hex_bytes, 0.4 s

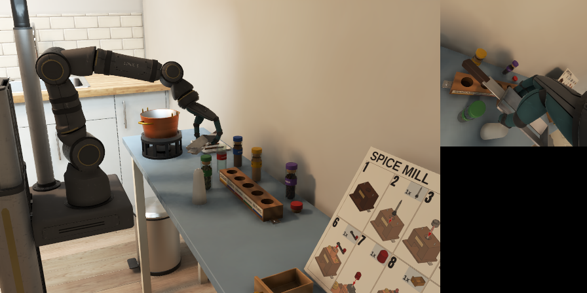R -41 370 1188, -2 100 -1, 95 1 -31, 36, tips 12 12 104, 17 62 105, 3 59 105. Base. Camera 547, 0 31 95, 100 1 0

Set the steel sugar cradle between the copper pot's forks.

B8C4B77808047DE45FBC8800800800800800800800800800800800800
